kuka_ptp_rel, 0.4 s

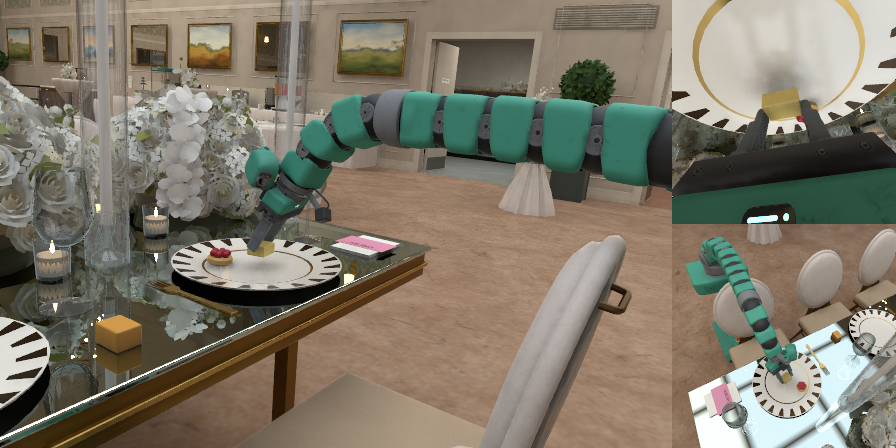R joints -15 29 10 1 8 21 -19, 909 46 55, 47 11 -87, -22 97 0, 46. Torso joints 238. Camera 241 805 334, 53 -82 -23, -83 -56 7

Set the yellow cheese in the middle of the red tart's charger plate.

PTP_REL {A1 -0.69, A2 1.26, A3 0.62, A4 -1.50, A5 1.35, A6 0.83, A7 -0.19}
GRIP(42.0)
